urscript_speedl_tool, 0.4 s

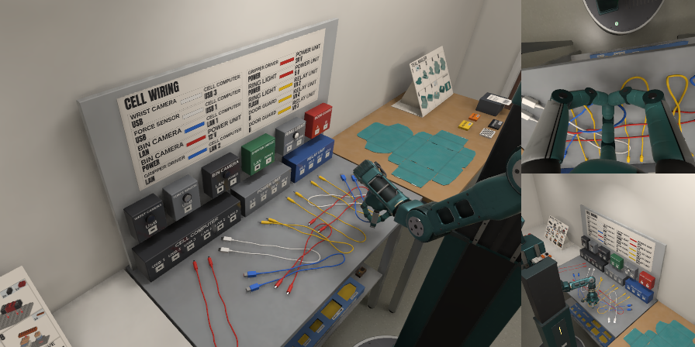R 410 927 927, 0 100 0, -99 0 -13, 0, tips 0 -7 138, 7 4 138, -7 4 139. Base. Camera 976, 1 61 79, 100 -1 0

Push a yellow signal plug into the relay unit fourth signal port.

speedl(in_tool([-0.001, 0.000, -0.006, 0.00, -0.03, 0.00]), a=5)
rq_move(243)
set_thumb([0.000, 0.000, 0.000])
set_index([0.000, 0.000, 0.000])
set_middle([0.000, 0.000, 0.000])
set_base([0.000, 0.000, 0.000])
